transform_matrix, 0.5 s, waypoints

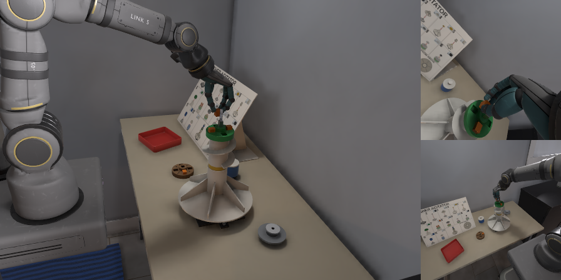R 485 101 314, 0 0 -100, 100 5 0, 8, tips 12 29 104, 18 50 105, 3 50 105. Base. Camera 193 -678 657, 30 83 -47, 95 -31 5
matrix: -0.049 0.999 0.004 0.485 0.999 0.049 0.001 0.101 0.001 0.004 -1.000 0.314; gripper: 0.008; thumb: 0.012 0.029 0.104; index: 0.018 0.050 0.105; middle: 0.003 0.050 0.105
base: 0.000 0.000 0.000

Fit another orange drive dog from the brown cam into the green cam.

matrix: -0.049 0.999 0.004 0.486 0.999 0.049 0.000 0.101 0.000 0.004 -1.000 0.289; gripper: 0.000; thumb: 0.013 0.042 0.100; index: 0.017 0.043 0.103; middle: 0.003 0.047 0.103
